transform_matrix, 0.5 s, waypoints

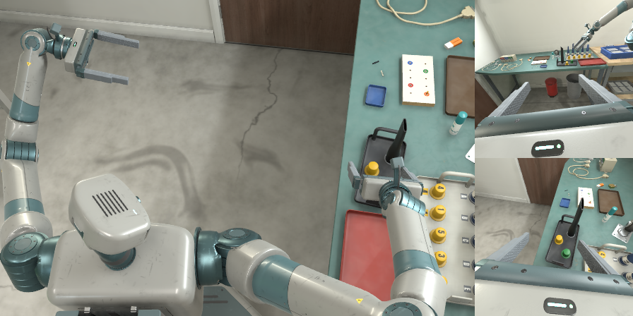R 333 -598 1075, 74 0 -68, -10 -99 -10, 128. L 650 71 1186, -11 -96 -27, -99 10 4, 128. Camera -264 -326 2213, 49 7 -87, 0 -100 -8
right matrix: 0.670 -0.099 0.736 0.333 -0.142 -0.990 -0.004 -0.598 0.729 -0.101 -0.677 1.075; gripper: 0.128
left matrix: 0.008 -0.994 -0.107 0.650 -0.271 0.101 -0.957 0.071 0.962 0.037 -0.269 1.186; gripper: 0.128

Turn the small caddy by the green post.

right matrix: 0.792 -0.266 0.550 0.312 -0.219 -0.964 -0.150 -0.642 0.570 -0.002 -0.822 0.994
left matrix: 0.008 -0.994 -0.108 0.650 -0.271 0.102 -0.957 0.071 0.963 0.036 -0.268 1.186
